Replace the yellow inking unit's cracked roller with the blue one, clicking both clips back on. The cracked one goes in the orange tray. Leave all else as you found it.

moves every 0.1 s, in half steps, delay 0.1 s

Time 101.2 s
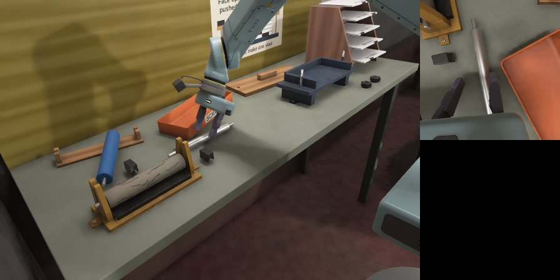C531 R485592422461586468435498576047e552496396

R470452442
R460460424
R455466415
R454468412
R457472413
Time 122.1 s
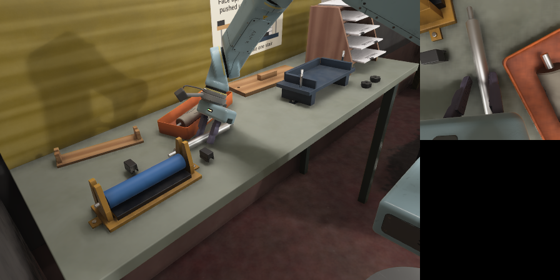C531 R486600421462587468435499576033e547501394

hold
R500500500500500500467
hold
hold
hold
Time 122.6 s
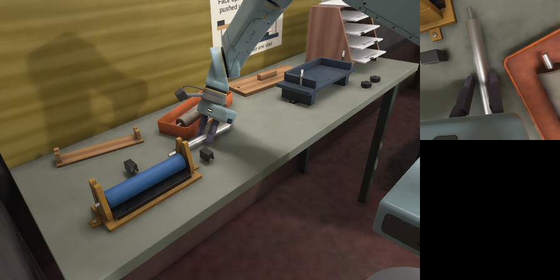C531 R486600421462587468435499576021e547501394

hold
hold
R500496500
R500488500
R500470500
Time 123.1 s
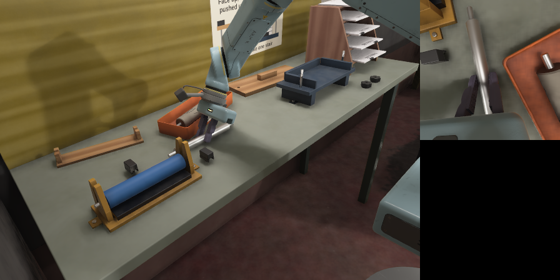C531 R486600421462587468435499576020e547500394

R500446500
R500426500
R497416497
R488424483
R475444458
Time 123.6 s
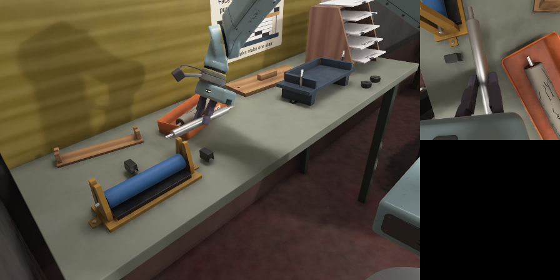C531 R486585421462587468435499576020e552493391

R464464436e495488449
R452478418
R447488409
R447490408
R447490408
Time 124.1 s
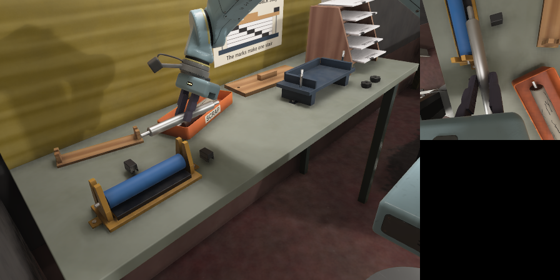C531 R473576400462587468435499576020e550490374

R447488409
R450492411
R454496418501498502500
R464504438
R479506465500500500500
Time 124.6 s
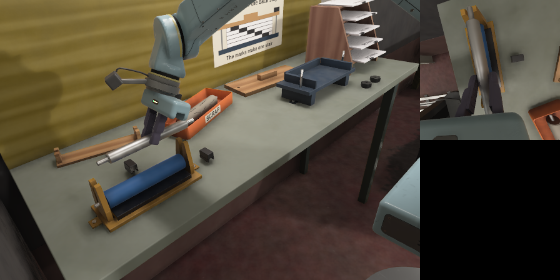C531 R460575377462587468434499575020e545494362

R491508484
hold
hold
hold
R500498500
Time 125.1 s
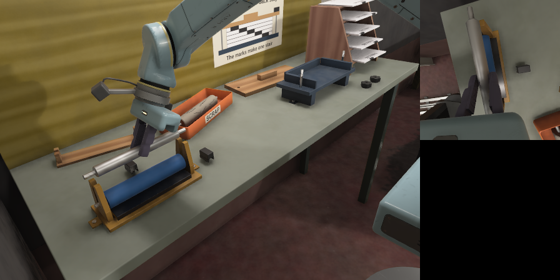C531 R458576373462587468434499575020e545495361

hold
R500500500
R502502501
R502508501499500502500
R502518501
R501528502498500501500
R500534500
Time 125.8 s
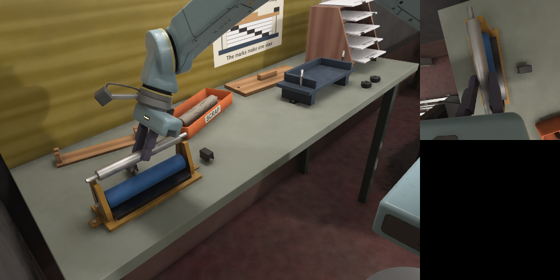C531 R458580373461586468434499575020e544496361

R501532502
R502526499
R502516499
R501508502
hold
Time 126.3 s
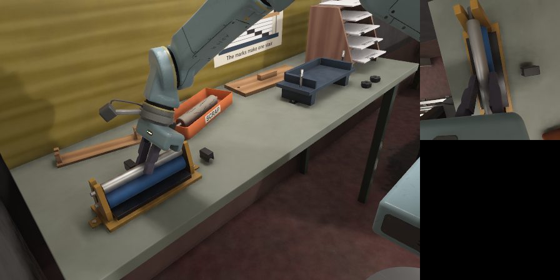C531 R458586373461586467434499575020e542500362

hold
R500504500
hold
R500506500500500500523
hold
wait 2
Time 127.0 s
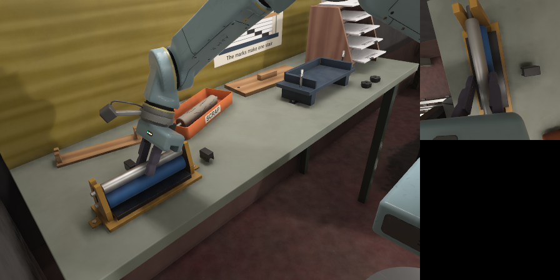C531 R458587373461586467434499576030e541500363

hold
R499496502
R495494506
R495486506
R499478502
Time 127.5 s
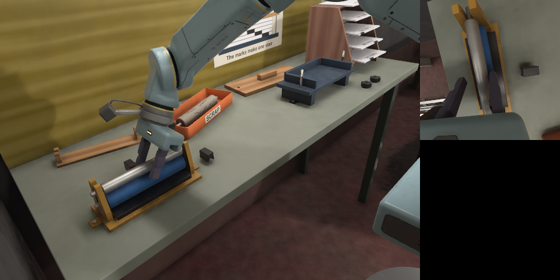C531 R457587374461586467434499576043e541500363

R497460505
R493452512499500502500
R484464536495500506500e501500523
R473488561491500511500e487524546
R463514576489500512500e479544567
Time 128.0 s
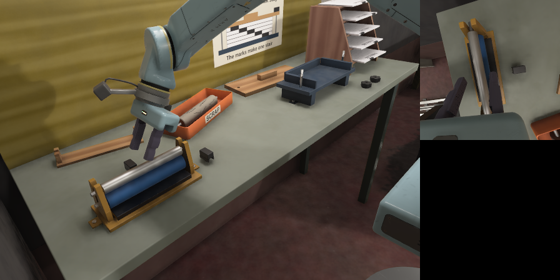C531 R456577378459585466435499576043e543498365

R462526581490500514500e477556576
R468540566491500511500
R479550546494500508500
R490546522495500506500
R499536509
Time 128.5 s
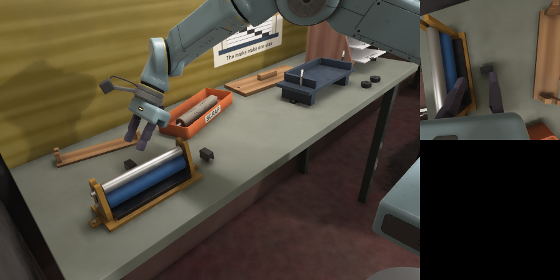C531 R447587397451577459435499576043e537514383

R500518500500500500500
hold
R500500500
hold
hold
R497502497
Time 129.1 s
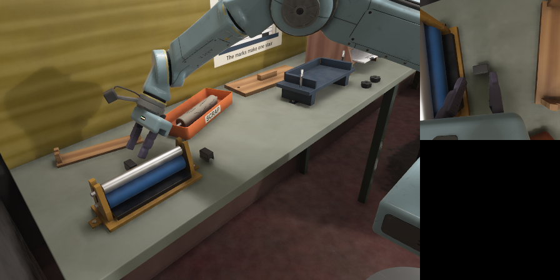C531 R447590397451576458435499576043e536515383

R494506494
R488516489
R485522486
R487522485
R490516486
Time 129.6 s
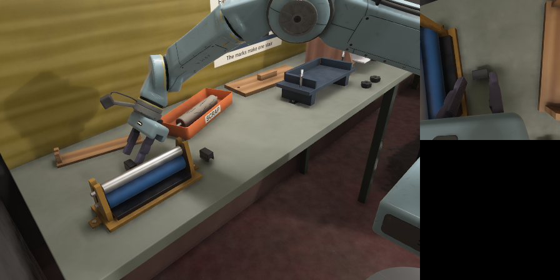C531 R444593395451577458435499576043e535519382

R495510491
hold
R499500498
hold
hold
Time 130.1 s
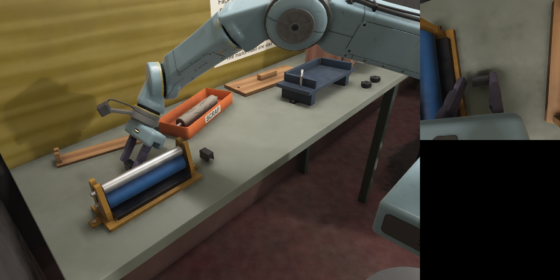C531 R443596393451576458435499576043e534521382

hold
R500500500500500500460
R500500500500500500460
R500500500500500500460
hold
hold
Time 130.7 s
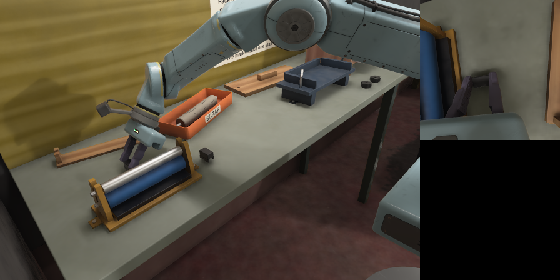C531 R443596393451576458435499576031e534521381

hold
R500498500
R500490500
R501476496
R497460484
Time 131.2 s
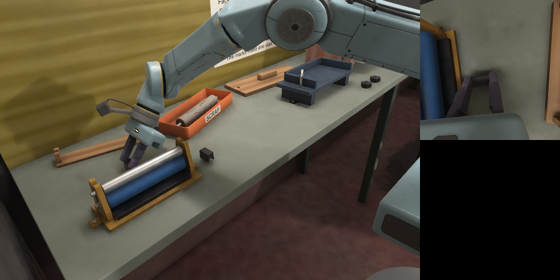C531 R443595393451576458435499576030e534520381

R494446466
R491442444
R490442426
R489444416
R487446416
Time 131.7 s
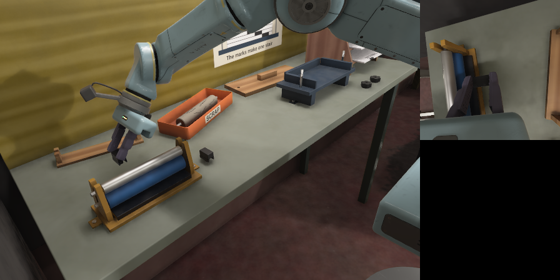C531 R441581381451576458435499576030e536511373

R487448416
R489458422
R492480440
R492500461
R496514480
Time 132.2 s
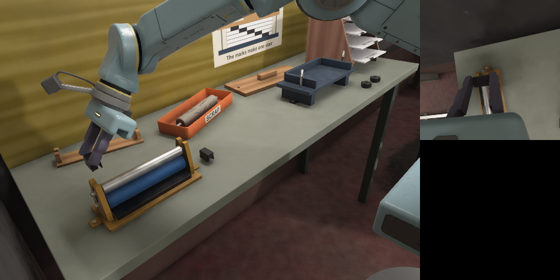C531 R438570360451576458435499576030e538506360

R498516494
R500510500
hold
hold
R501504502
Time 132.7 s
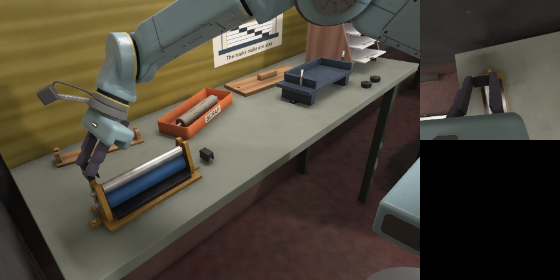C531 R438572357451576458435499576030e538507359

R502510501
R502518499
R500524500
R500526500499500498500
R500526500
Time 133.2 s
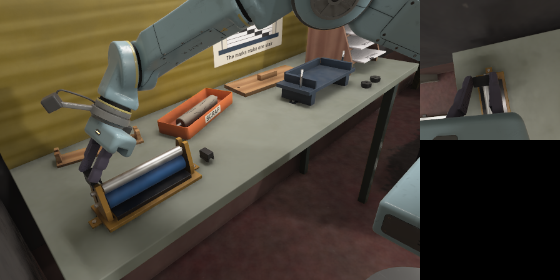C531 R438577358451576458435499576030e537508359

R500520500
R500522500
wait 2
R500516500
R500510500
R500504500
R500498500
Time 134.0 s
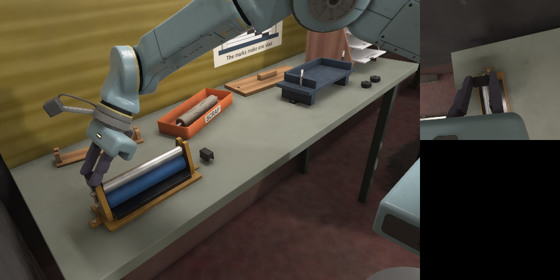C531 R438578358451576458435499576030e537509360

R500496500500500500500
hold
hold
R500496500500500500513
hold
R500498500
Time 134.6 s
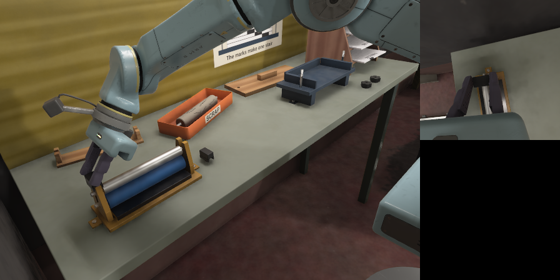C531 R438578358450576459435499576032e537509360

hold
hold
R499502502
R495500506
R495488506
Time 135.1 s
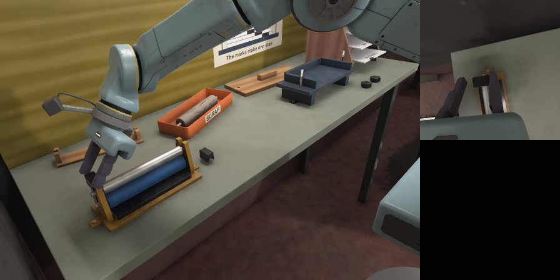C531 R438577358450576458435499576043e537509360

R501474504
R508456506e510478493
R516450512
R536466529
R557490550
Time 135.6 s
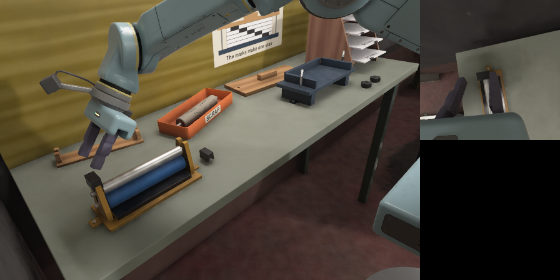C531 R440568360450576458435499576043e539505359

R571506562
R576514565
R580520570
R580520570
R579518568499500498500
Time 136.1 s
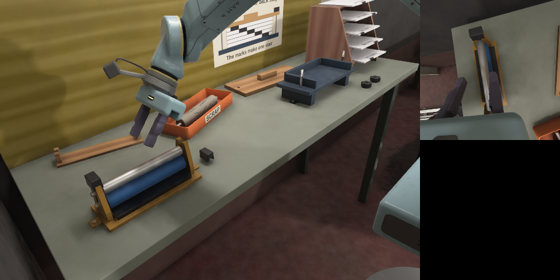C531 R462571380450576458435499576043e550489371

R579518568
R579520568
R577520566e522484539
R574524563
R563532554
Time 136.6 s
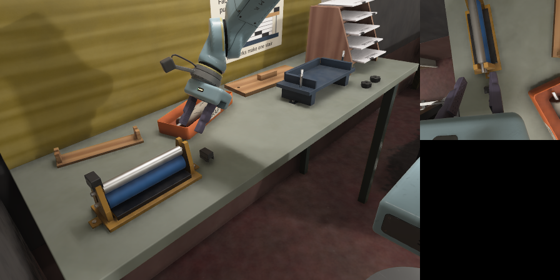C531 R482576397451576458435499576043e556484380

R543548539
R523558520
R509552508
R503534503
R502518499
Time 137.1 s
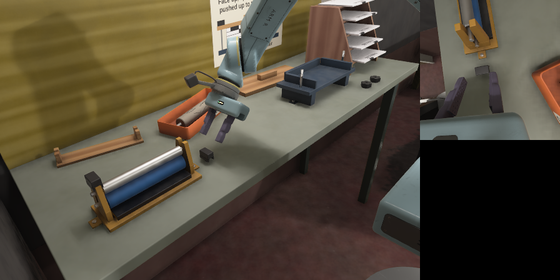C531 R490589404451577458435499576043e555487389

hold
hold
hold
R495504497
R492510494
R488518489
